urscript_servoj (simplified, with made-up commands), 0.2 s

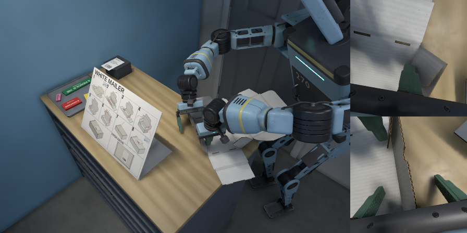R joints 108 26 -95 71 109 -58 -54, 605 -73 19, 2 50 -86, 100 0 2, 104. L joints 127 11 -120 74 -68 61 145, 573 43 35, 1 -11 -99, 100 -1 1, 0. Torso joints 402. Base. Camera 863 635 836, -17 -69 -71, -97 26 -2
right: servoj([1.8824, 0.4565, -1.6573, 1.2394, 1.8979, -1.0109, -0.9355])
right: rq_move(14)
left: servoj([2.2134, 0.1934, -2.0877, 1.2971, -1.1928, 1.0674, 2.5256])
left: rq_move(255)
set_torso([0.402])
set_base([0.000, 0.000, 0.0000])

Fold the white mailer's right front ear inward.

right: servoj([1.8714, 0.4570, -1.6746, 1.2553, 1.8616, -0.9681, -0.9218])
right: rq_move(13)
left: servoj([2.2624, 0.2555, -2.0904, 1.4494, -1.2111, 1.0278, 2.6024])
set_base([0.000, 0.000, 0.0004])
